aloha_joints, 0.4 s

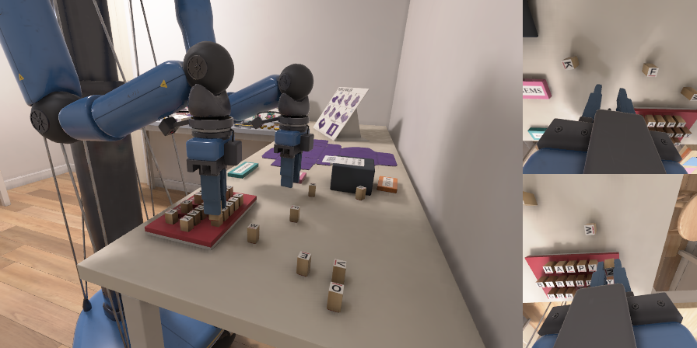R joints -16 5 107 0 -112 -4, 444 -109 83, 0 0 -100, 35 -94 0, 17. L joints -13 9 100 0 -109 16, 474 125 66, 0 0 -100, 5 -100 0, 30. Torso joints 712. Base. Camera 743 -431 289, -51 80 -32, 84 54 2
[-0.225, 0.153, 1.744, 0.002, -1.898, 0.280, 0.32, -0.287, 0.094, 1.873, -0.004, -1.963, -0.076, 0.18, 0.712, 0.000, 0.000, 0.000]

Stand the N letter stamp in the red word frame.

[-0.041, 0.345, 1.472, -0.001, -1.820, 0.791, 0.32, -0.460, -0.052, 2.038, 0.000, -1.987, -0.732, 0.00, 0.711, 0.000, 0.000, 0.000]
